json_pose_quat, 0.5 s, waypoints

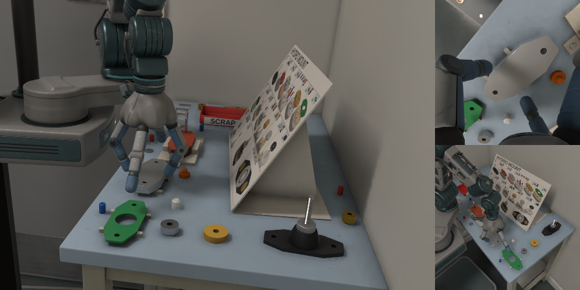R 290 -163 46, 0 0 -100, 99 -13 0, 65, tips 0 -42 157, 124 0 138, 0 42 158, -124 0 138. Base. Camera 378 -987 430, 6 93 -37, 100 -3 7
{"arm": {"position": [0.290, -0.163, 0.046], "rotation": [0.001, 0.753, 0.658, 0.001], "gripper": 0.065, "thumb": [0.000, -0.042, 0.157], "index": [0.124, 0.000, 0.138], "middle": [0.000, 0.042, 0.158], "ring": [-0.124, 0.000, 0.138]}, "base": [0.000, 0.000, 0.000]}

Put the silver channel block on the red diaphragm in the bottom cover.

{"arm": {"position": [0.290, -0.169, 0.021], "thumb": [0.000, -0.043, 0.157]}}
